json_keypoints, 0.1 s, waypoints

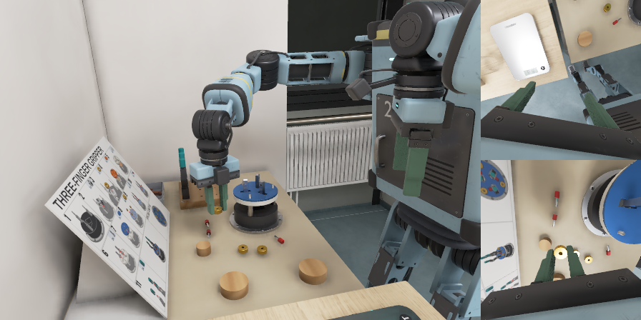R 528 -132 108, 0 0 -100, -97 -25 0, 24. L 291 194 282, 0 0 -100, -57 -82 0, 94. Base. Camera 663 553 473, -26 -91 -33, -96 29 -4
{"right": {"points": [527.4, -132.1, 228.0, 549.0, -126.8, 108.1, 506.8, -137.5, 107.9]}, "left": {"points": [290.9, 194.1, 401.7, 258.7, 147.2, 281.6, 323.7, 241.3, 281.8]}, "base": [0.0, 0.0, 0.000]}

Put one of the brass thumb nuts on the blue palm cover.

{"right": {"points": [503.1, -203.0, 255.3, 512.7, -187.0, 135.3, 494.0, -218.8, 135.2]}, "left": {"points": [291.8, 193.6, 401.7, 258.2, 146.3, 282.1, 323.0, 240.5, 281.3]}, "base": [0.1, 0.1, 0.000]}
